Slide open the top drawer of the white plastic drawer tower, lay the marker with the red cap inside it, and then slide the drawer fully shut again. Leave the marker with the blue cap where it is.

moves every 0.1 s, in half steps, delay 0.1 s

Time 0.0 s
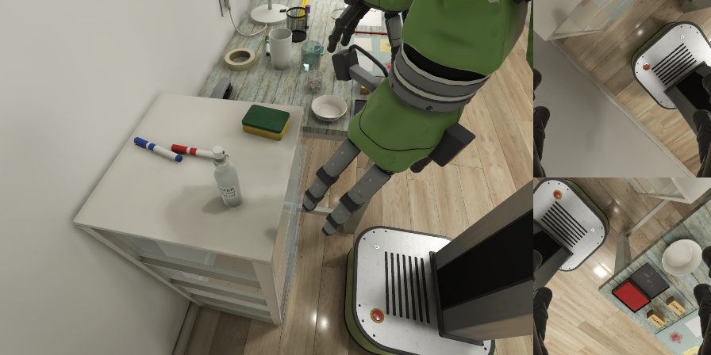C555 R540570363499600499440500580126t518426647i518574647m482574647r482426647e613536361 L526570296495600508583500557126t518574647i518426647m482426647r482574647e593541264

R502500500 L502500500
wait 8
R500498498500498500500 L500500498498502500500t500499500i500501500m500501500r500499500
R488502496502488502500t500506500i500494500m500494500r500506500 L496510490490512500500t500494500i500506500m500506500r500494500
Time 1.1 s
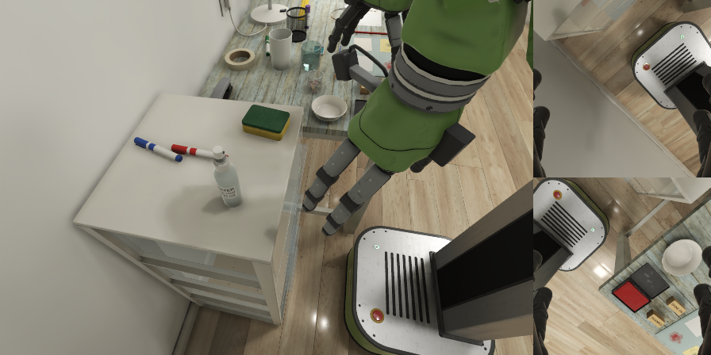C555 R540570363499600499440500580126t518426647i518574647m482574647r482426647e613536361 L526570296495600508583500556126t518574647i518426647m482426647r482574647e593541264

R474504493504476502500t500512500i500489500m500489500r500511500 L491522482480526501500t500488500i500512500m500512500r500488500
R460508489508464502500t500511500i500489500m500489500r500511500 L485534476472538501500t500489500i500511500m500511500r500489500
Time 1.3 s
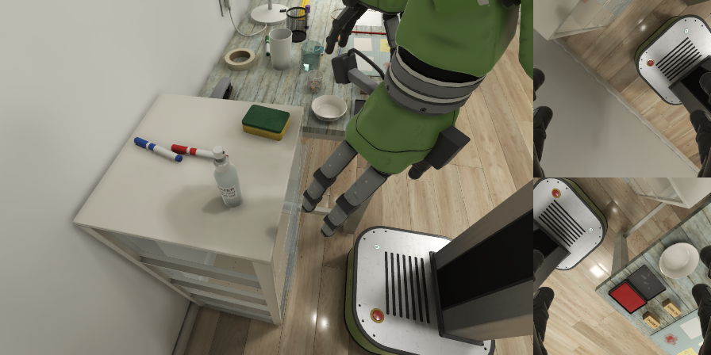C555 R539571363498600500436499577124t518430647i518570647m482570647r482430647e612537361 L525572294495600503586502552123t518570647i518430647m482430647r482570647e592541264

R450510487508454502500t500509499i500490499m500490499r500510499 L483540472466544501500t500491500i500511500m500511500r500489500
R444512486508450504500t500506500i500489500m500489500r500511500 L483542474462548501500t500494500i500511500m500511500r500489500
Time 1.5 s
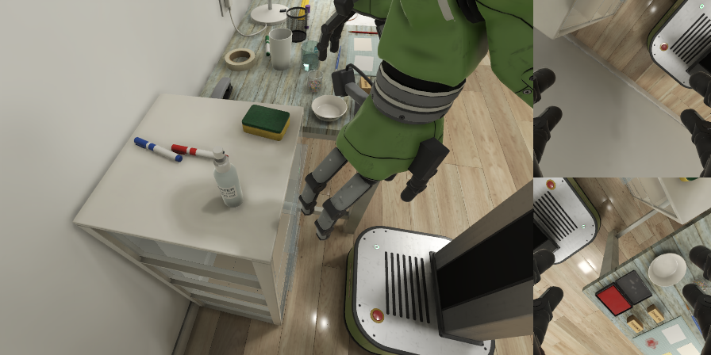C555 R534572362498600503426497567108t518438647i518562647m482562647r482438647e608537361 L523576291495600493592507538107t518562647i518438647m482438647r482562647e591540264

R444512486510450504500t500505500i500489500m500489500r500511500 L487540478462550501500t500495500i500511500m500511500r500489500
R446512486510450506500t500505500i500488500m500488500r500512500 L489538482462550501500t500495500i500511500m500511500r500489500
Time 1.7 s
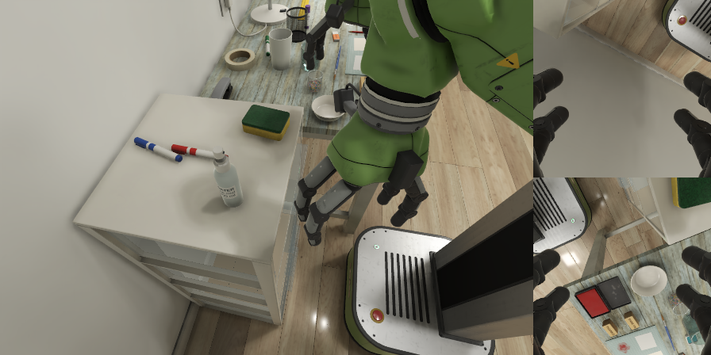C555 R528573360497600505415494552097t518442647i518555647m482555647r482445647e603538361 L521580288492598480597511520096t518557647i518445647m482445647r482555647e591541265

R446512486510448506500t500507500i500489497m500489497r500511497 L492536486464550501500t500493500i500511500m500511500r500489500
R446512486510448504500t500508500i500489493m500489493r500511493 L494536490464548501500t500492500i500511500m500511500r500489500
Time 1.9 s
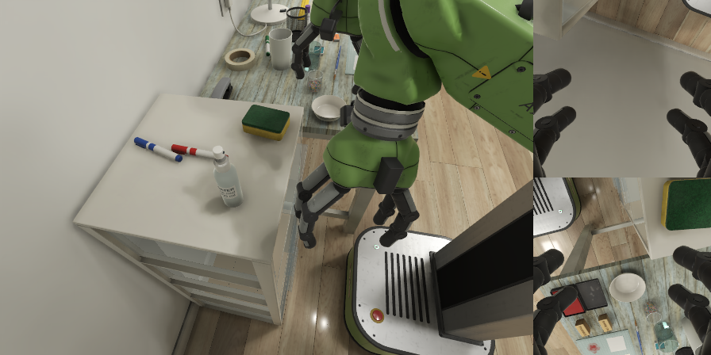C555 R522575359494600508407492535086t518446647i518548647m482548647r482452647e598538360 L520584286488594469599513500087t518554647i518452647m482452647r482548647e590542265

R445512484510450504500t500508500i500487486m500487486r500513486 L494534494464548499500t500492500i500512500m500512500r500488500e506508496
R446512486510450506500t500509497i500488487m500488487r500512487 L496534498462550499500t500491500i500512500m500512500r500488500e504504496
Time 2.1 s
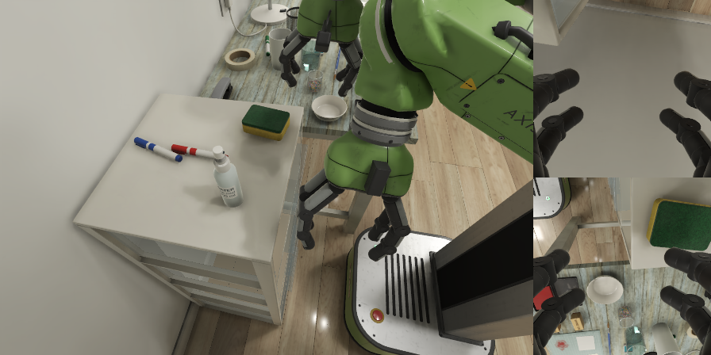C555 R514576357492599511401490513069t518452647i518537639m482537639r482463639e592539359 L518589285480588457597510476071t518548647i518460647m482460647r482540647e591543264

R444512486510448506500t500509493i500489491m500489491r500511491 L498532502462550499500t500491500i500505500m500505500r500495500
R446512486510448506500t500509490i500497497m500497497r500503497 L500530506464550499500t500492500i500505500m500505500r500495500
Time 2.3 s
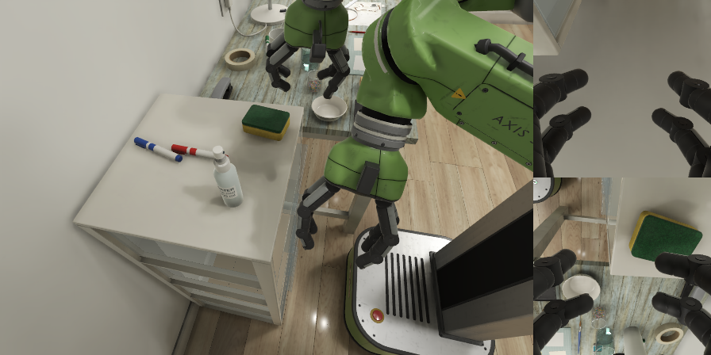C555 R509578356489599513401489499058t518457645i518531632m482531632r482469632e590539358 L518591285474583451592506462062t518543647i518466647m482466647r482534647e591543264

R446512486510450506500t500511487i500497499m500497499r500503499 L500528508464548497500t500489500i500504500m500504500r500496500
R446512486510450506500t500511491i500497500m500497500r500503500 L502528510464548497500t500497499i500507499m500507499r500493499
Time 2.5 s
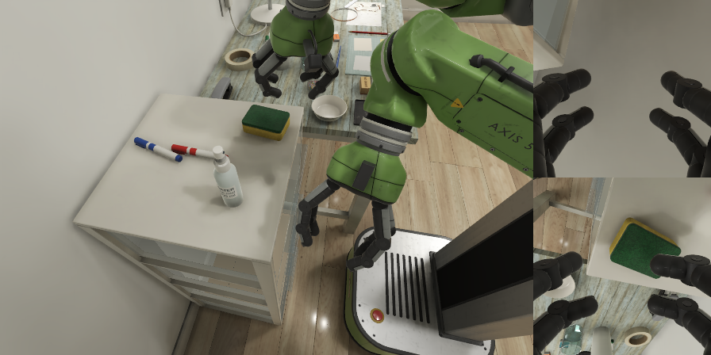C555 R503579354485598514403488480049t518464638i518528631m482528631r482472631e586540357 L517594285466577446584500446055t518538647i518467647m482467647r482533647e592545263

R444512486512450506500t500508495 L502528514462548497500t500489497i500519495m500519495r500481495
R444512486512450506500t500499504i500496499m500496499r500504499 L505528518462548497500t500496500i500500499m500500499r500500499
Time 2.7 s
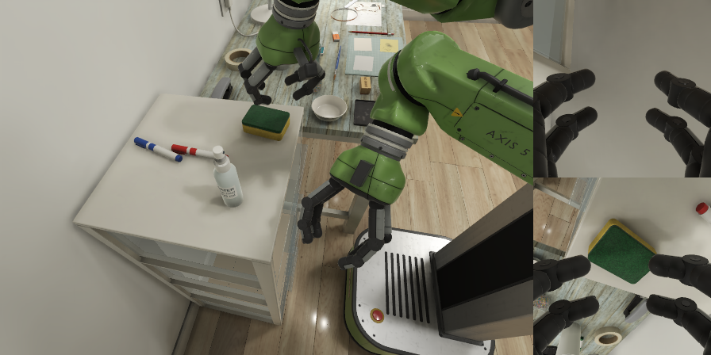C555 R497580353482597515408488462040t518471631i518527631m482527631r482473631e583540356 L517597287457570443573490433046t518534646i518472646m482472646r482528646e592546263

R444512486512448506500t500501501i500488495m500488495r500512495 L505526520462548497500t500492499i500506499m500506499r500494499
R444514488512450508500t500499498i500501500m500501500r500499500 L507524524462548499500t500501501i500491502m500491502r500509502
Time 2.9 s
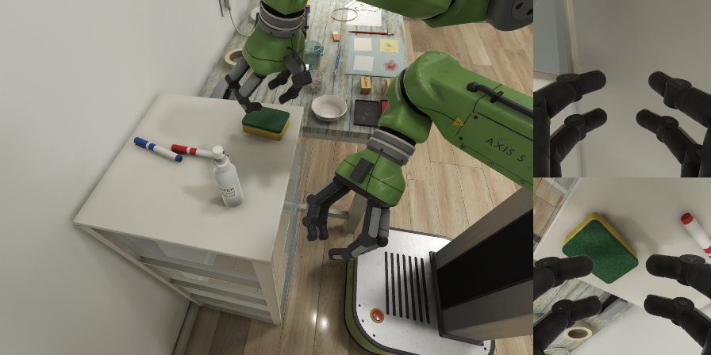C555 R491582351478596516417490446038t518471634i518524630m482524630r482476630e579540355 L517600289448562442561479423036t518529646i518477645m482477645r482523645e592547262

R444514488512450508500t500501496i500503501m500503501r500497501 L509522526460546499500t500502501
R444512486514450508500t500502498i500505502m500505502r500495502 L509522528460546499500
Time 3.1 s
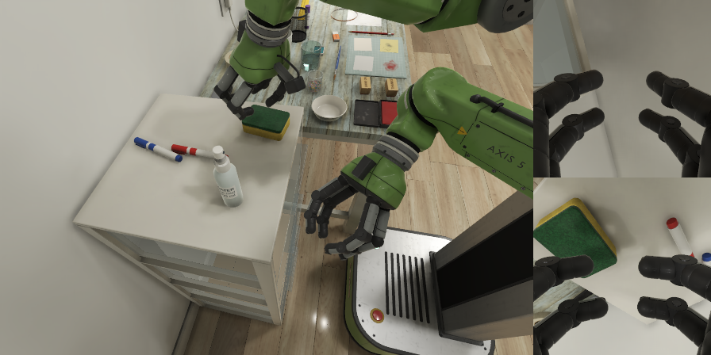C555 R485583350473595516428491431034t518472631i518522629m482522629r482478629e576540354 L517602291438554443547467418037t518528646i518475646m482475646r482525646e592548262

R444512486514450508500t500503500i500502501m500502501r500497501 L509520532460546499500e498504498
R448512488514454508500 L511520536460546499500e496502500
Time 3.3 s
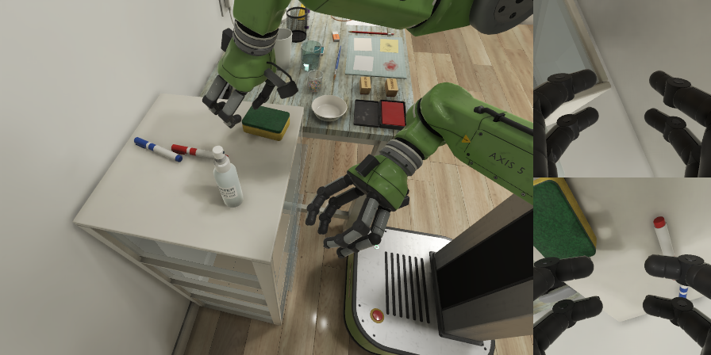C555 R478585349469594516441494419036t518473630i518524630m482524630r482476630e573540354 L518604294429546447533455417043t518530647i518471646m482471646r482529646e592550262

R452512489512458508500 L511520538460546499500
R464510491510466506500i500501500m500501500 L511518540458546501500
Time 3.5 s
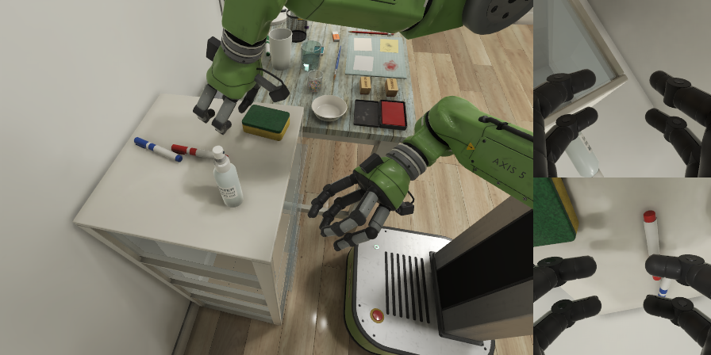C555 R472586347465592515455497411035t518474631i518525631m482525631r482474631e570540353 L518606298421538453519442421044t518530647i518470646m482470646r482530646e592550262

R476504495506476506500 L513516542458546501500
R488500498 L515516546458544503500
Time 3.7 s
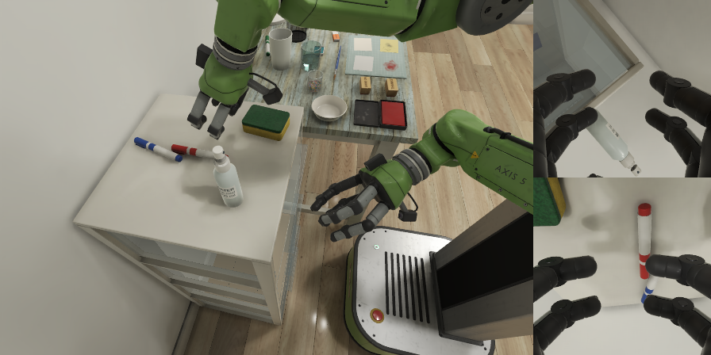C555 R469587346462591514466500406035t518474631i518525631m482525631r482474631e568539352 L519608303413531461507430428044t518530647i518470646m482470646r482530646e591551262

R498500500500496502500 L515514548458544503500
L515514550456544505500
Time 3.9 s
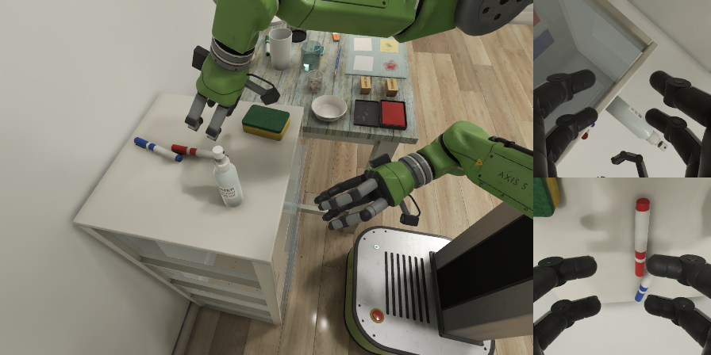C555 R467587346460591513469500405035t518474631i518526631m482526631r482474631e568540353 L520609308408525471497420440044t518530647i518470646m482470646r482530646e591552262

L516512554456544505500
L516512556458544507500
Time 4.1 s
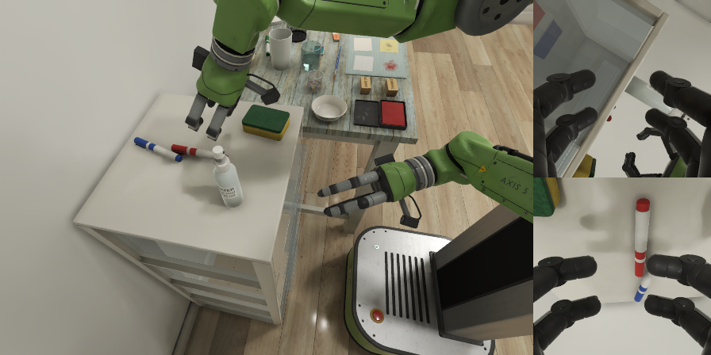C555 R467587346460591513469500405035t518474631i518526631m482526631r482474631e568540353 L522611314403519482491411454044t518530647i518470646m482470646r482530646e591553263

L518510558458544507500
L518508560458542509500
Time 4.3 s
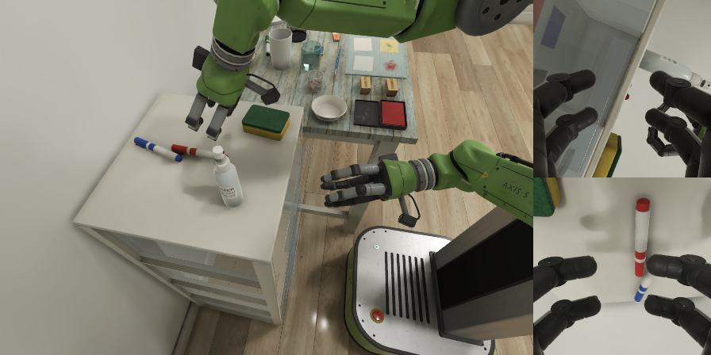C555 R467587346460591513469500405035t518474631i518526631m482526631r482474631e568540353 L523612320401515495487405470044t518530647i518470646m482470646r482530646e591554264

L516508558460540509500e500500506
L513506546470532507500e500498502
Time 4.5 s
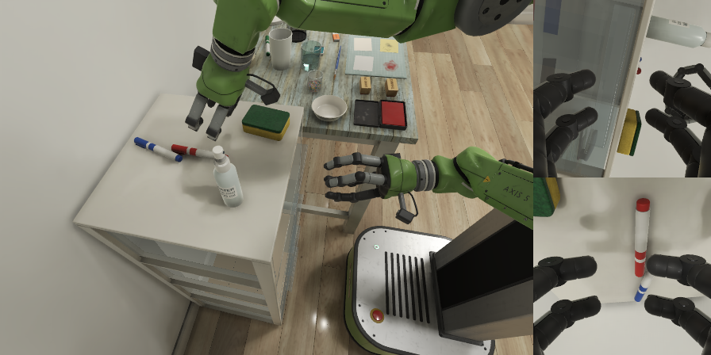C555 R467587346460591513469500405035t518474631i518526631m482526631r482474631e568540353 L525613327401512508487402487044t518530647i518470646m482470646r482530646e591554264

L511504532478522505500e500498498
L506502516488512502500e500500496
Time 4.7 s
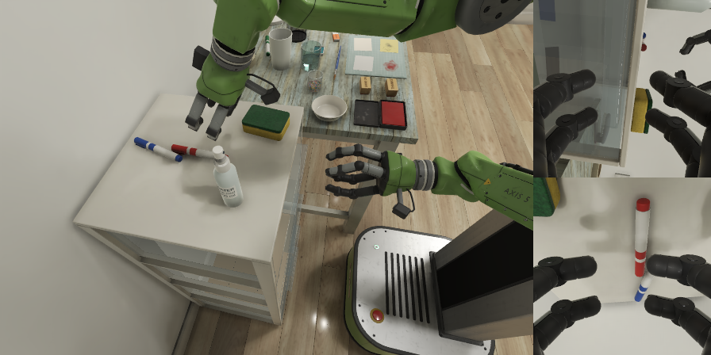C555 R467587346460591513469500405035t518474631i518526631m482526631r482474631e568539353 L526613331402511517489401499044t518530647i518470646m482470646r482530646e591554265

Le500500498
hold
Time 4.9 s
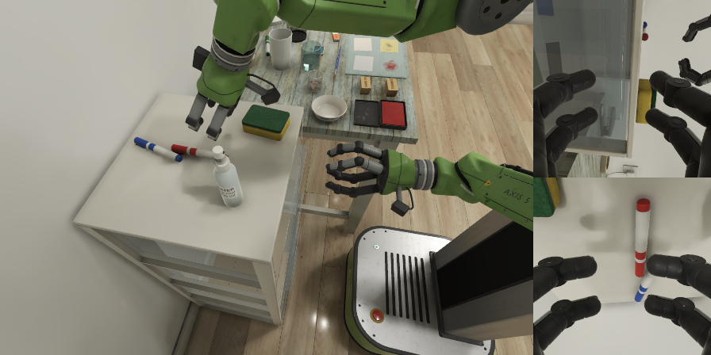C555 R468587346460591513469500405035t518474631i518526631m482526631r482474631e568539353 L527614333403511520490401503044t518530647i518470646m482470646r482530646e591554265

hold
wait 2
R504496500 L502498500
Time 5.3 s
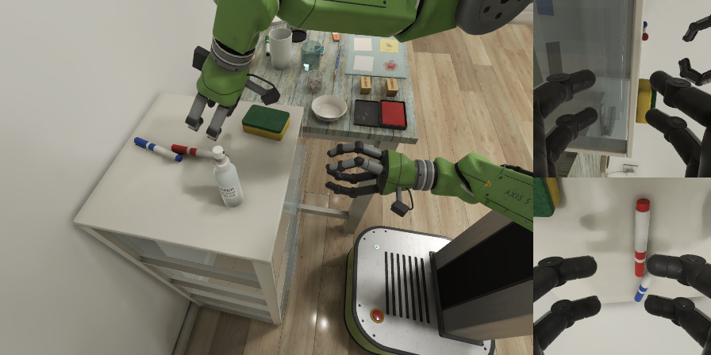C555 R467587346460591513469500405035t518474631i518526631m482526631r482474631e568539353 L526613333403511520489401502044t518530647i518470646m482470646r482530646e591554264

hold
hold
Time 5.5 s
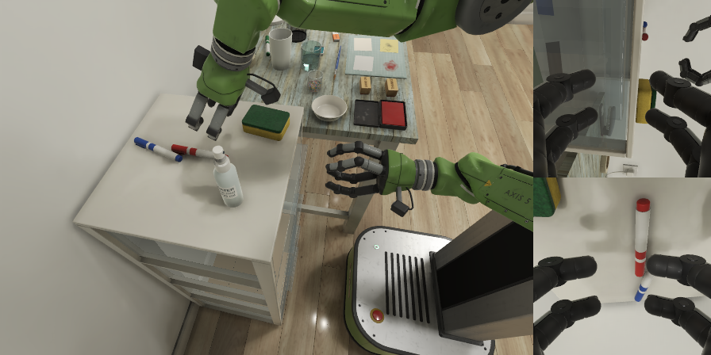C555 R468587346460591513469500405035t518474631i518526631m482526631r482474631e568539353 L526613333403511520489401502044t518530647i518470646m482470646r482530646e591554264

hold
R490518498 L482506503500502500500
R476536495 L460514505
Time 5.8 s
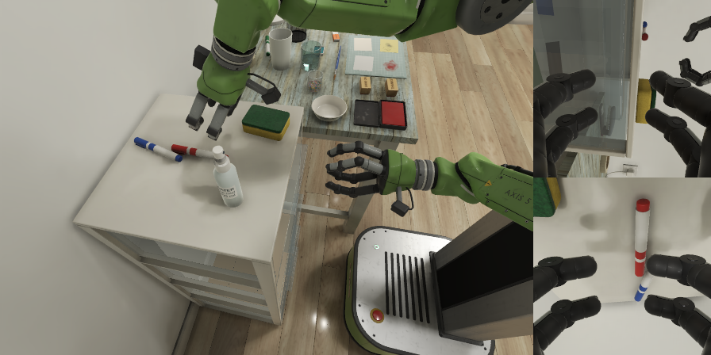C555 R468587346460591513469500405035t518474631i518526631m482526631r482474631e568539353 L527613333403511520489401502044t518530647i518470646m482470646r482530646e591554264

R464550491 L448518508
R462552489500500502500 L448516510500502502500
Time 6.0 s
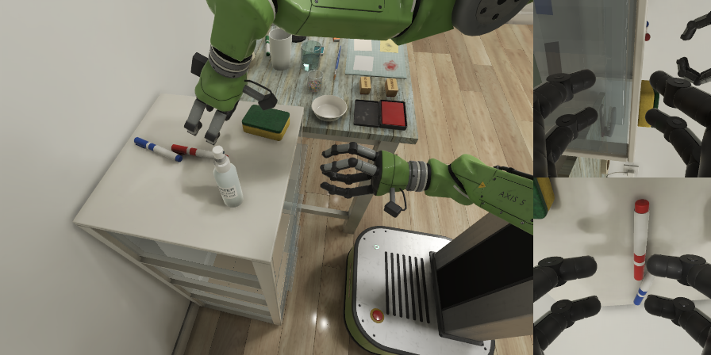C555 R465591346460591513469500405035t518474631i518526631m482526631r482474631e566540352 L523615333403511520489401503044t518530647i518470646m482470646r482530646e591555265

R464552489 L456510507
R470548491 L468504505
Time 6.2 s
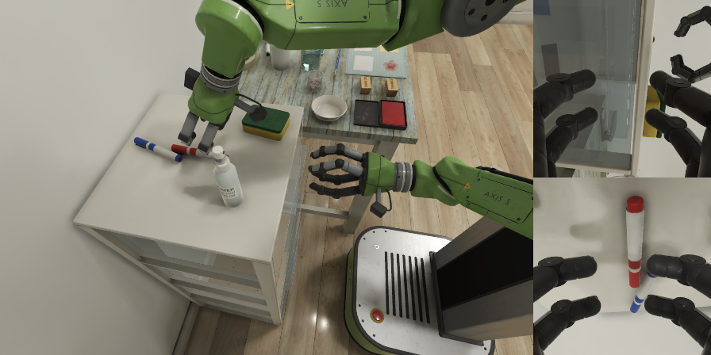C555 R461597345461591513469500405035t518474631i518526631m482526631r482474631e562539351 L517617334403510521490401502044t518530647i518470646m482470646r482530646e590556268

R482538495500500502500 L478500505
R492530498 L484500504
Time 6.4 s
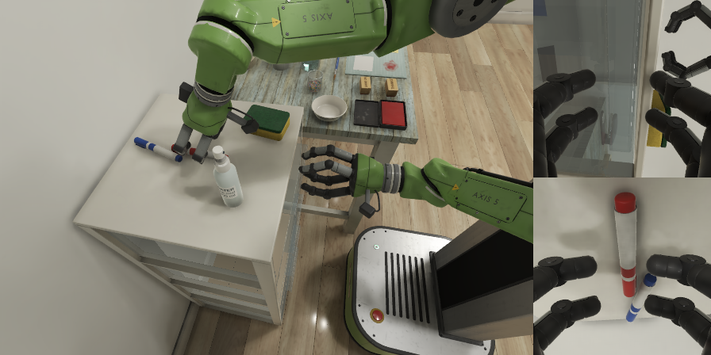C555 R457602344460591513469500405035t518474631i518526631m482526631r482474631e558539350 L513617335403510521490400503044t518530647i518470646m482470646r482530646e589557269

R496522502 L490498502
R496518502
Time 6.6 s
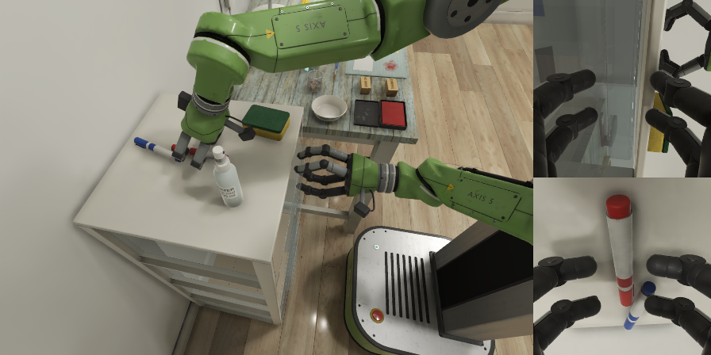C555 R456605343460591514469500405035t518474631i518526631m482526631r482474631e556539350 L511617335403510521490400503044t518530647i518470646m482470646r482530646e589557270

hold
R502504500
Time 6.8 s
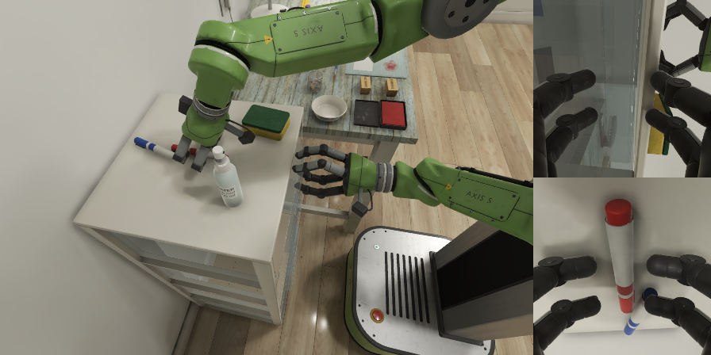C555 R456607344460591513469500405035t518474631i518526631m482526631r482474631e556539350 L510617335403510521490400503044t518530647i518470646m482470646r482530646e589557270

hold
hold
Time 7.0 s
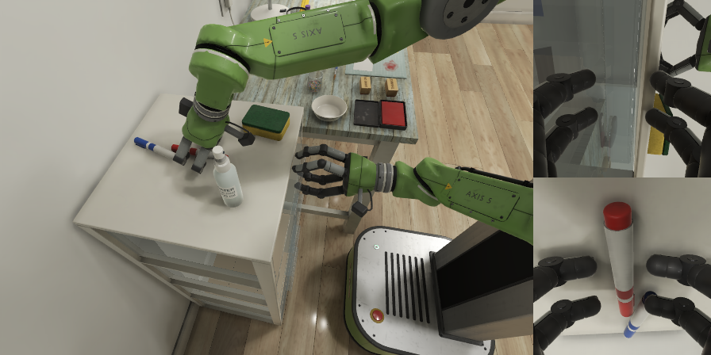C555 R455608344460591513469500405035t518474631i518526630m482526631r482474631e556539350 L510617335403510521490401503044t518530647i518470646m482470646r482530646e589557270

Rt500503500i500497500m500497500r500503500 Lt500497499i500502500m500502500r500498500
Rt500505500i500495500m500495500r500505500 Lt500495499i500504500m500504500r500496500
Rm500495500r500505500 Lt500495500i500504500m500504500r500496500
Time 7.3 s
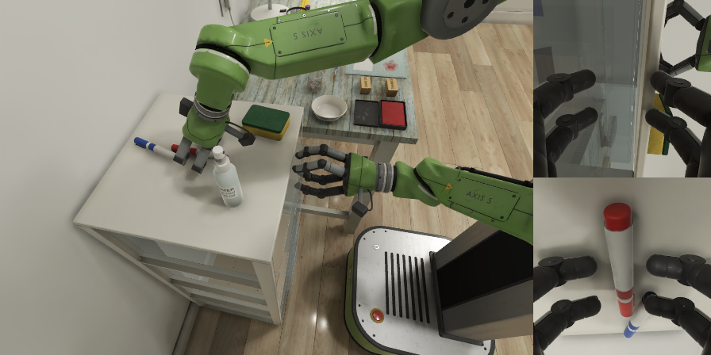C555 R456608344460591513469500405034t518475631i518525630m482525631r482475631e556539350 L510617335403510521490401503043t518529647i518471646m482471646r482529646e589557270

Rt500503500i500495500m500495500r500505500 Lt500496500i500504500m500504500r500496500
Rt500502500i500495500m500495500r500505500 Lt500496500i500504500m500504500r500496500
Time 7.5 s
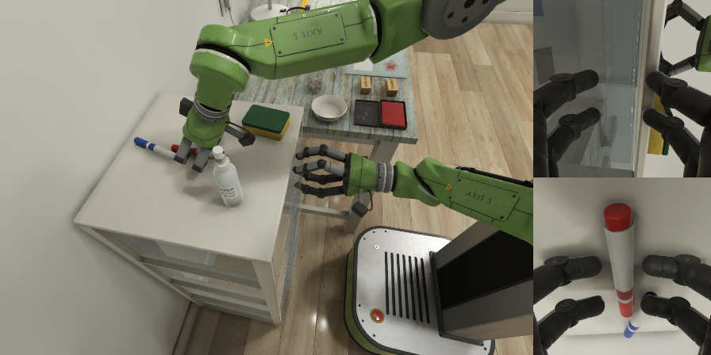C555 R456608344460591513469500405027t518479631i518522630m482522631r482478631e556539350 L510617335403510521490401503036t518525646i518473646m482473646r482527646e589557270

Rt500502500i500495500m500495500r500505500 Lt500496500i500504500m500504500r500496500
Rt500503500i500495500m500495500r500505500 Lt500496500i500504500m500504500r500496500
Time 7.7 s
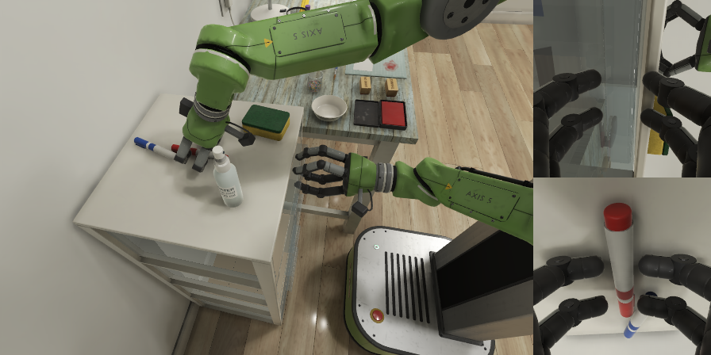C555 R456608344460591513469500405023t518480631i518519630m482519631r482481631e556539350 L510617335403510521490401503032t518523646i518476646m482476646r482524646e589557270

Rt500503500i500495500m500495500r500505500 Lt500496500i500504500m500504500r500496500
Rt500504500i500495500m500495500r500505500 Lt500496500i500504500m500504500r500496500
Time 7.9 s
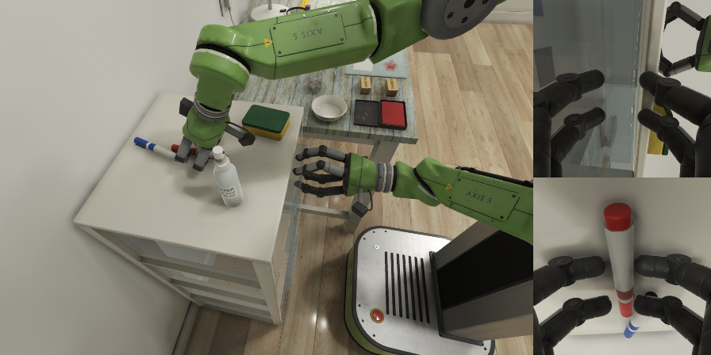C555 R456608344460591513469500405019t518482631i518516630m482516631r482484631e556539350 L510617335403510521490401503027t518520646i518478646m482478646r482522646e589557270

Rt500504500i500495500m500495500r500505500 Lt500496500i500504500m500504500r500496500
Rt500499500i500501500m500495500r500505500 Lt500501500i500504500m500504500r500496500
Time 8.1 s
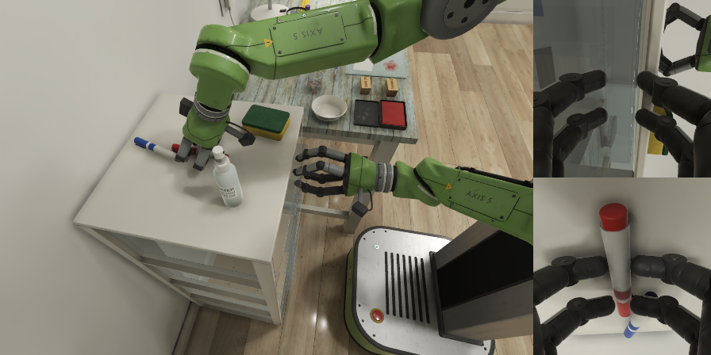C555 R456608344460591513469500405014t518483631i518513631m482513631r482487631e556539350 L510617335403510521490401503022t518518646i518480646m482480646r482520646e589557270

Ri500501500m500495500r500505500 Li500499500m500499500r500496500
Rm500495500r500505500 Lt500495498i500506498m500506498r500494498
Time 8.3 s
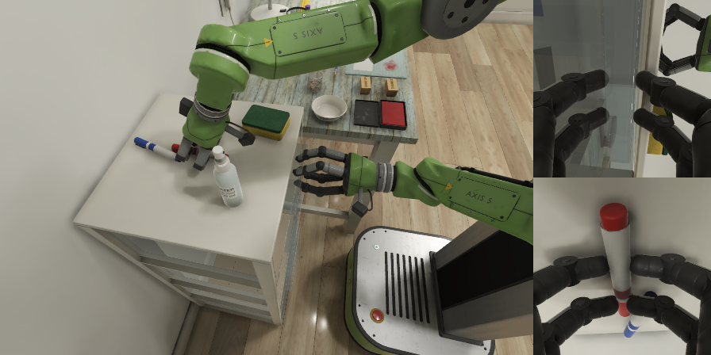C555 R456608344460591513469500405013t518484631i518513631m482510631r482490631e556539350 L510617335403510521490401503021t518518647i518481647m482481647r482518646e589557270

Rt500502500i500499500m500499500r500501500 Lt500486495i500519493m500519493r500482493
Rt500507497i500492496m500494496r500506496 Lt500479491i500530486m500530486r500471486
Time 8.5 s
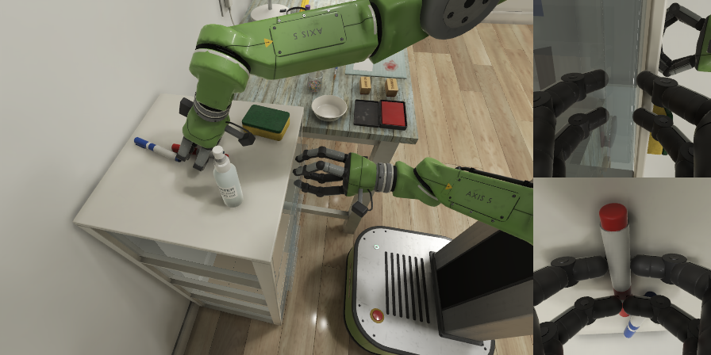C555 R456608344460591513469500405015t518483631i518514631m482507631r482493631e556539350 L510617335403510521490400503021t518518646i518481646m482481646r482518647e589557270

Rt500509496i500489494m500491494r500509494 Lt500479490i500531484m500531484r500470484
R504494502t500507497 L508502498i500529485m500529485
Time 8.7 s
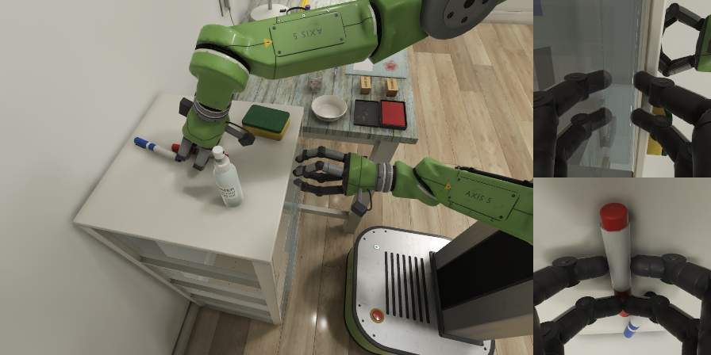C555 R455608344460591513469500405013t518485630i518513631m482507630r482493630e556539350 L510617336403510521491400502015t518515645i518484646m482484646r482515645e589557270

R510472506i500489495 L524502495500500498500r500473487
R520450509 L544500491t500482492r500474487
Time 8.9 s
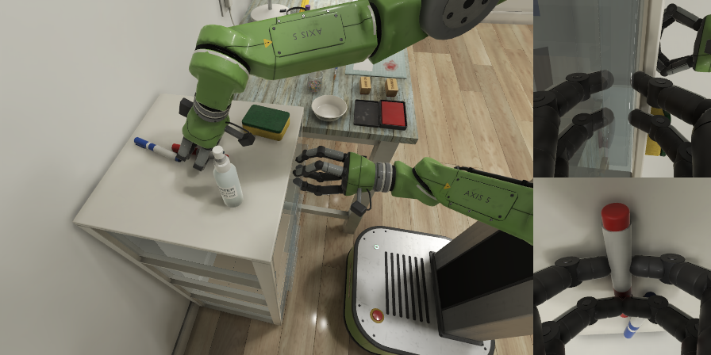C555 R456608344460591513469500405011t518486630i518513630m482506629r482494629e556539350 L510617336403509521491400502013t518514644i518485646m482485646r482514644e589557270

R536440509t500507497m500491495r500509495 L566500486
R556442506t500509496i500487493m500489494r500511494 L582500484
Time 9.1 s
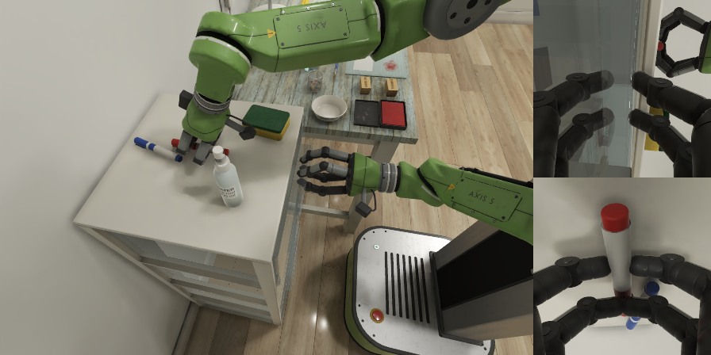C555 R458602345460591513469500405011t518486630i518512630m482506629r482494629e561540351 L515617334403509521491400502013t518513644i518485646m482485646r482513644e590557268

R580460498t500510494i500485491m500487492r500513492 L589500481
R598482491t500511493i500483489m500486490r500514490 L589500481
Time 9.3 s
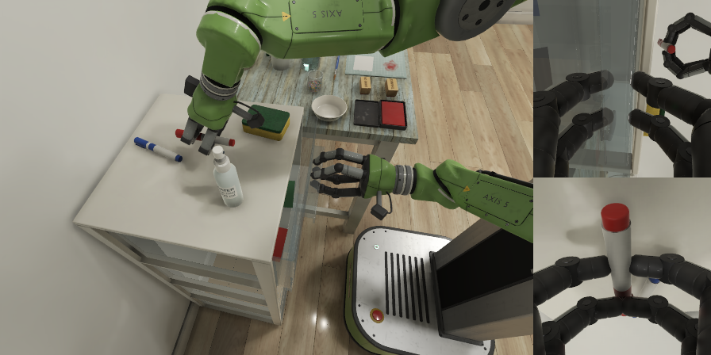C555 R462597345459590513469500405010t518486631i518512631m482506630r482494630e564541352 L521617333403509521491400502013t518513644i518485646m482485646r482513644e590557266

R610498489t500512493i500481489m500484489r500516489 L589502481
R612500491t500513492i500479487m500482487r500518487 L589502481
